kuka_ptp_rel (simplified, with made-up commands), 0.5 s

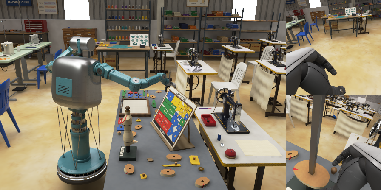R joints 14 70 9 74 59 -53 51, 513 -673 116, 38 24 -89, 53 -85 0, 42, tips 15 8 124, 15 85 125, 6 44 74. L joints 51 63 -13 123 47 -93 91, 538 371 283, 45 -34 -82, -64 -76 -3, 18, tips 15 -24 124, 15 -70 125, 7 -43 74. Torso joints 258. Base. Camera -1559 -1513 854, 83 45 -33, 48 -88 1

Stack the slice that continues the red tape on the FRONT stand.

R: PTP_REL {A1 14.64, A2 3.04, A3 -18.99, A4 -1.17, A5 -11.40, A6 -11.10, A7 -15.08}
R: GRIP(48.3)
R: SET_thumb({thumb_x 0.0, thumb_y -4.1, thumb_z 0.0})
R: SET_index({index_x 0.9, index_y 5.5, index_z 0.0})
L: PTP_REL {A1 -0.03, A2 0.05, A3 0.06, A4 0.08, A5 0.04, A6 -0.02, A7 0.04}
